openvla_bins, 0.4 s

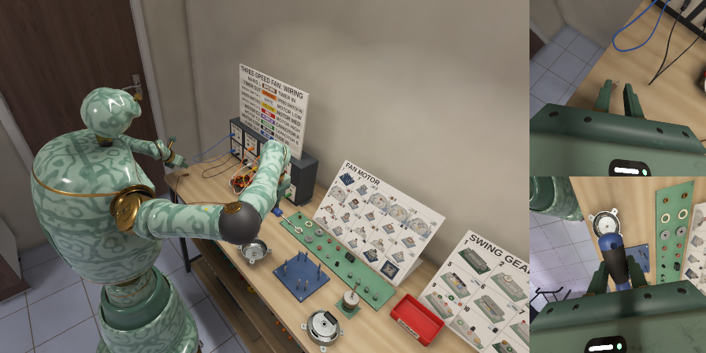R 21 103 978, -5 80 60, 78 -35 52, 33. L -407 -57 1471, 30 29 91, 86 32 -39, 22. Base. Camera 932, 4 -80 -60

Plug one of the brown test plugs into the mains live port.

128 128 128 128 128 128 3 130 128 135 128 128 127 50 128 128 128
